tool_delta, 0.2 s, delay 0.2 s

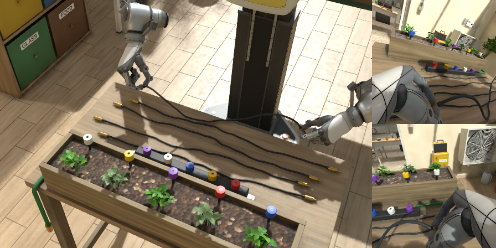R -130 950 1070, 47 81 -36, -73 12 -68, 0, tips 18 41 121, 19 62 122, 7 48 68, -11 47 60. L 373 1007 935, -70 57 43, 50 -4 86, 0, tips 18 -41 122, 19 -62 122, 7 -48 68, -11 -46 60. Base. Camera 1097, 1 72 69, 100 -1 0

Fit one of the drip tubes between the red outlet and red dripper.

R598518517504531506500t503532482i507470479m500500500r500500500 L545474493510549499500t505468480i507531478m500500500r500500500 B500500500
